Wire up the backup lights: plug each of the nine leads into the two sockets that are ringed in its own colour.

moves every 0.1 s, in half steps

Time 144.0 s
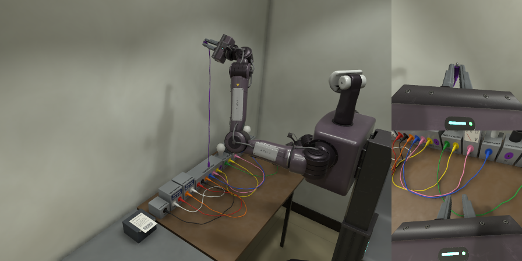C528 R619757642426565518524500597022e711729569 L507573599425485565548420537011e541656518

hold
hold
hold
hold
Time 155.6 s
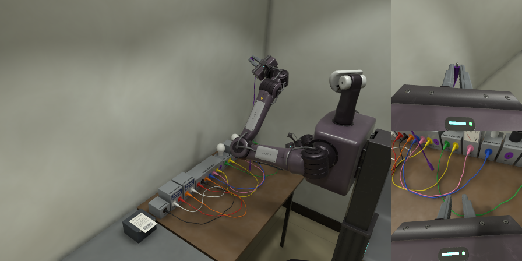C528 R619757642426565518524500597022e711729569 L565597617453481587571434524011e548672529

L500546493498500501500
L497540488497500502500
L494532480496500500500
L491528475
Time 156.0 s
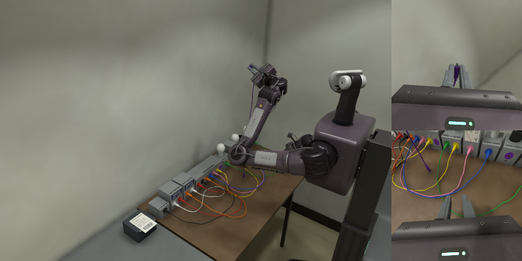C528 R619757642426565518524500597022e711729569 L564606614454483587571435525011e546678524

L488526470497498499500
L482526457496494498500
L478530447497490495500
L473538439497486492500
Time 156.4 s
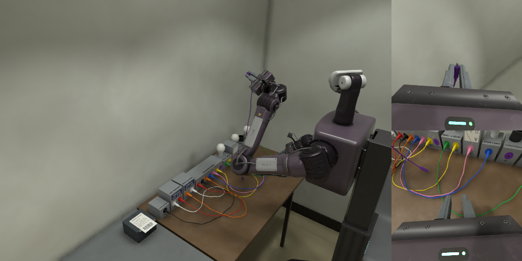C528 R619757642426565518524500597022e711729569 L560612606450486585569434530011e549688523

L469546432496486491500
L464558426496484491500e534572483
L458568420496482491500e530572464
L451574420495482489500e530572450
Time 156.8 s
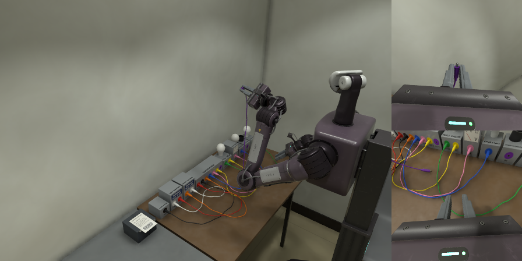C528 R619758642426565518524500597022e711729569 L552625591440492579560431539011e557704519

L448580422493480485500e533568443
L441584423493476481500e538562447
L438584426490474478500
L438588428491474475500
